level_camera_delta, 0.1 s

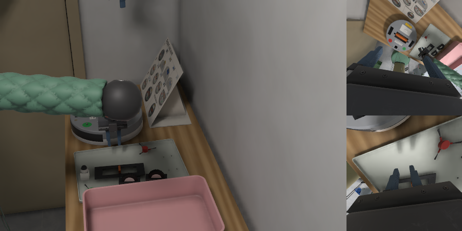R -241 1064 1612, 0 100 0, 99 0 15, 28. L -229 573 1891, 0 100 0, 50 0 -87, 110. Camera 1921, 0 50 86, 100 0 0

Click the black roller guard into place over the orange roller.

R513507448500501500500 L500500500
